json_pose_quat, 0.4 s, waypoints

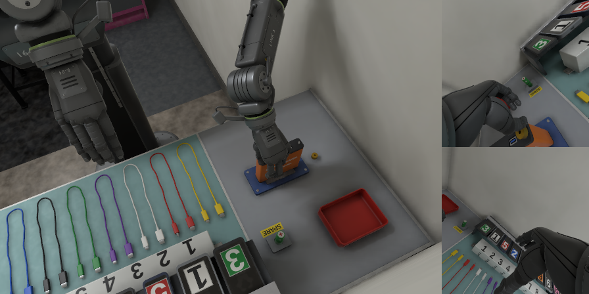R 469 74 379, 0 0 -100, 100 0 0, 81, tips 13 -10 103, 18 89 104, 3 90 105, -11 90 102, -24 88 86. L 521 338 130, 0 0 -100, -100 -9 0, 21, tips 16 -23 104, 20 -57 106, 6 -57 106, -8 -34 55, -18 -33 50. Base. Camera 805 148 774, -50 16 -85, 39 92 -6
{"right": {"position": [0.469, 0.074, 0.379], "rotation": [0.001, -0.707, -0.707, 0.001], "gripper": 0.081, "thumb": [0.013, -0.010, 0.103], "index": [0.018, 0.089, 0.104], "middle": [0.003, 0.090, 0.105], "ring": [-0.011, 0.090, 0.102], "little": [-0.024, 0.088, 0.086]}, "left": {"position": [0.521, 0.338, 0.130], "rotation": [0.000, -0.739, 0.673, 0.002], "gripper": 0.021, "thumb": [0.016, -0.023, 0.104], "index": [0.020, -0.057, 0.106], "middle": [0.006, -0.057, 0.106], "ring": [-0.008, -0.034, 0.055], "little": [-0.018, -0.033, 0.050]}, "base": [0.000, 0.000, 0.000]}

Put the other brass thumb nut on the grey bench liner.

{"right": {"position": [0.469, 0.075, 0.379]}, "left": {"position": [0.512, 0.354, 0.129], "rotation": [0.001, -0.739, 0.674, 0.002], "gripper": 0.023, "thumb": [0.009, -0.021, 0.104], "index": [0.020, -0.058, 0.106], "little": [-0.018, -0.033, 0.049]}}
